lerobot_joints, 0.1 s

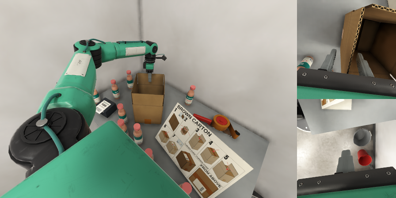R joints 74 57 -66 123 87 -102 -26, 482 -258 381, 1 0 -100, 100 -1 1, 0. L joints 87 59 -101 64 99 -81 -47, 646 554 264, -7 -7 -99, -77 -62 10, 50. Torso joints 768. Base. Head 44 46. Camera 114 57 800, 50 48 -72, 69 -72 0
{"right_j1.pos": 73.6, "right_j2.pos": 56.7, "right_j3.pos": -66.5, "right_j4.pos": 122.6, "right_j5.pos": 87.1, "right_j6.pos": -102.5, "right_j7.pos": -26.1, "right_grip.pos": 0, "left_j1.pos": 87.1, "left_j2.pos": 58.7, "left_j3.pos": -100.7, "left_j4.pos": 64.3, "left_j5.pos": 99.0, "left_j6.pos": -80.9, "left_j7.pos": -46.7, "left_grip.pos": 45, "t1.pos": 767.6, "forward.pos": 0.0, "left.pos": 0.0, "turn_left.pos": 0.0, "pan.pos": 43.9, "tilt.pos": 45.7}

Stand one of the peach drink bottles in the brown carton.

{"right_j1.pos": 73.4, "right_j2.pos": 56.8, "right_j3.pos": -66.5, "right_j4.pos": 122.7, "right_j5.pos": 86.9, "right_j6.pos": -102.3, "right_j7.pos": -26.1, "right_grip.pos": 0, "left_j1.pos": 90.1, "left_j2.pos": 59.3, "left_j3.pos": -101.3, "left_j4.pos": 65.2, "left_j5.pos": 99.4, "left_j6.pos": -83.1, "left_j7.pos": -46.3, "left_grip.pos": 45, "t1.pos": 769.1, "forward.pos": -0.1, "left.pos": -0.1, "turn_left.pos": 0.0, "pan.pos": 43.8, "tilt.pos": 45.7}
